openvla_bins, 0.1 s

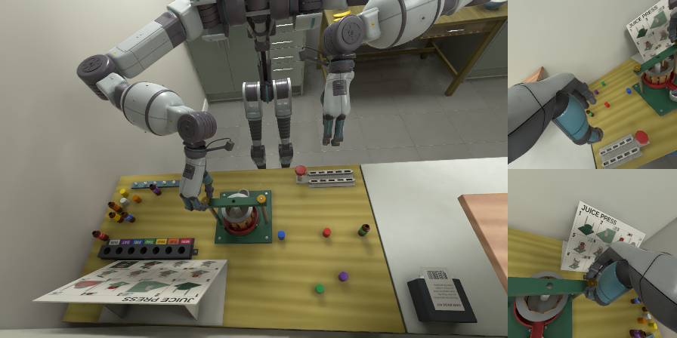R -161 100 764, 14 55 82, -47 77 -43, 17, tips 24 40 153, 34 79 153, 10 78 155. L 230 -119 710, 13 56 82, 3 -83 56, 59, tips 21 -18 153, 34 -98 155, 9 -98 155. Base. Camera 899, -13 -55 -82

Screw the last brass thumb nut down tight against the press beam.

128 129 128 132 151 162 5 128 128 128 128 128 128 128 128 128 128 128 128 128 128 128 127 128 128 128 128 128 128 128 128 128 128 128 128
